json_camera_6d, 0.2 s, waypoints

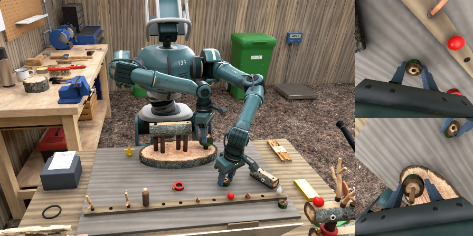R 124 79 1159, 12 91 41, -40 42 -82, 54. L 180 235 1034, -11 82 57, -82 25 -52, 39. Base. Camera 1556, 1 -89 -46
{"right": {"position": [0.124, 0.079, 1.159], "rotation": [0.909, 0.069, -0.411, -0.401, 0.417, -0.816], "gripper": 0.054}, "left": {"position": [0.180, 0.235, 1.034], "rotation": [0.566, 0.522, -0.638, -0.817, 0.250, -0.520], "gripper": 0.039}, "base": [0.000, 0.000, 0.000]}

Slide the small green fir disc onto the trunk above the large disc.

{"right": {"position": [0.125, 0.080, 1.160], "rotation": [0.908, 0.066, -0.413, -0.401, 0.416, -0.816], "gripper": 0.061}, "left": {"position": [0.180, 0.235, 1.034], "rotation": [0.567, 0.521, -0.638, -0.816, 0.250, -0.521], "gripper": 0.029}, "base": [0.000, 0.000, 0.000]}
